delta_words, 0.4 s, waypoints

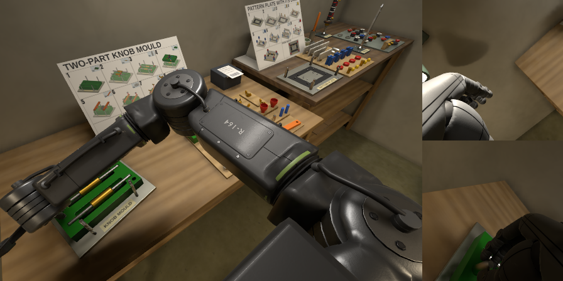R -373 471 212, -4 100 7, -80 -7 59, 8, tips 12 27 105, 20 48 105, 5 48 106, -9 36 47, -18 35 43. L -530 192 40, 0 100 0, 62 0 -78, 81, tips 13 10 103, 18 -89 104, 3 -90 105, -11 -90 102, -24 -88 86. Base. Head -38 46. Camera 537, 0 72 70, 100 0 0

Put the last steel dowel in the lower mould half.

R right 10 up 50 away 7 open 26t501488499i500515500m500516499r500498505l500498504 L right 0 B500500500
